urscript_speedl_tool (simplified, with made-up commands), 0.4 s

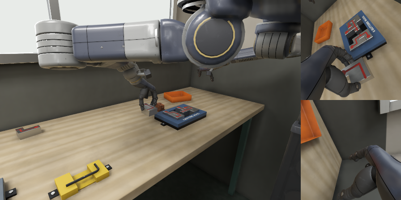R 388 210 1146, 31 76 57, -68 -23 69, 86, tips 15 -5 125, 24 94 128, 6 98 125, -10 40 66, -22 39 59. L -7 273 721, -1 100 -1, -71 -1 -70, 45, tips 15 -17 125, 24 -77 125, 7 -77 125, -10 -43 56, -22 -42 51. Base. Camera 377, 1 32 95, 100 -2 0

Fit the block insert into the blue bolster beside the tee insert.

right: speedl(in_tool([0.000, 0.000, 0.000, 0.00, 0.00, 0.00]), a=5)
right: rq_move(26)
right: set_thumb([0.000, 0.000, 0.000])
right: set_index([0.000, 0.000, 0.000])
right: set_middle([0.000, 0.000, 0.000])
right: set_ring([0.000, 0.000, 0.000])
right: set_little([0.000, 0.000, 0.000])
left: speedl(in_tool([0.012, -0.081, -0.001, 0.00, 0.01, -0.68]), a=5)
left: rq_move(174)
left: set_thumb([0.000, 0.000, 0.000])
left: set_index([0.000, 0.000, 0.000])
left: set_middle([0.000, 0.000, 0.000])
left: set_ring([0.000, 0.000, 0.000])
left: set_little([0.000, 0.000, 0.000])
set_base([0.000, 0.000, 0.000])
